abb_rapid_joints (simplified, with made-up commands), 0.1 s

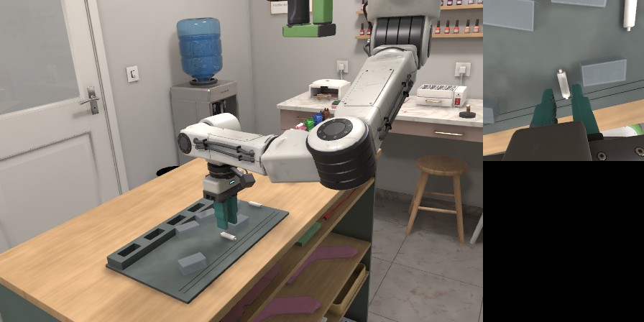R joints -114 69 99 106 -67 -88 -6, 555 332 58, 0 0 -100, 20 -98 0, 22. Torso joints 527. Base. Camera -157 830 531, 74 -58 -35, -63 -77 -6
MoveAbsJ [-113.8,69.0,98.9,106.2,-67.3,-87.6,-5.9], v10, fine, tool0;
g_MoveTo 22.5;
Set_torso [526.5];
Set_base [0.0,0.0,0.0];

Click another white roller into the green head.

MoveAbsJ [-113.8,68.5,99.1,106.0,-66.8,-87.4,-6.8], v20, fine, tool0;
